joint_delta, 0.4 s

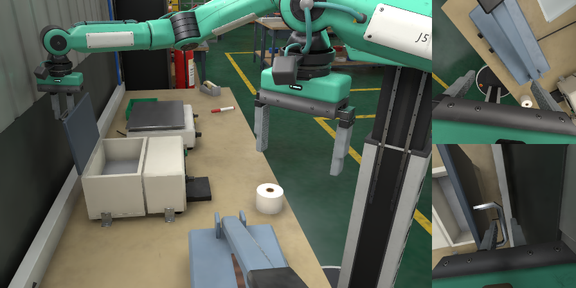R joints 33 61 -17 58 58 -88 -66, 552 -757 285, 6 -6 -100, 71 -70 8, 26. L joints 70 12 -70 90 70 -105 72, 577 -22 400, 0 0 -100, 0 -100 0, 110. Torso joints 890. Camera 1009 175 634, -70 -57 -43, -63 78 -1

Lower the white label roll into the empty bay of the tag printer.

R474545530596534441550500 L500500501501500499501500
